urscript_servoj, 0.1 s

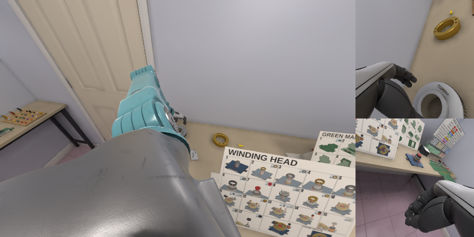R joints 12 89 -56 126 11 -29 75, 331 -350 164, 4 6 -100, 98 18 5, 0, tips 16 43 124, 23 53 125, 6 50 125. L joints 26 90 -98 67 58 23 51, 216 691 92, 0 0 -100, -96 -28 0, 90, tips 15 6 125, 24 -99 125, 7 -99 126. Torso joints 449. Base. Head 75 41. Camera 50 81 714, 19 73 -66, 97 -25 0
servoj([0.2167, 1.5512, -0.9761, 2.2056, 0.1870, -0.5002, 1.3020]) # right
rq_move(255) # right
set_thumb([0.016, 0.043, 0.124]) # right
set_index([0.023, 0.053, 0.125]) # right
set_middle([0.006, 0.050, 0.125]) # right
servoj([0.4591, 1.5730, -1.7024, 1.1751, 1.0118, 0.3964, 0.8897]) # left
rq_move(15) # left
set_thumb([0.015, 0.006, 0.125]) # left
set_index([0.024, -0.099, 0.125]) # left
set_middle([0.007, -0.099, 0.126]) # left
set_torso([0.449])
set_base([0.000, 0.000, 0.0000])
set_head([1.3170, 0.7196])

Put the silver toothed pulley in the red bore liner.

set_thumb([0.015, 0.046, 0.123]) # right
set_index([0.024, 0.051, 0.124]) # right
set_middle([0.006, 0.049, 0.124]) # right
servoj([0.4534, 1.5578, -1.7058, 1.1619, 1.0300, 0.4022, 0.8756]) # left
rq_move(16) # left
set_head([1.3154, 0.7194])
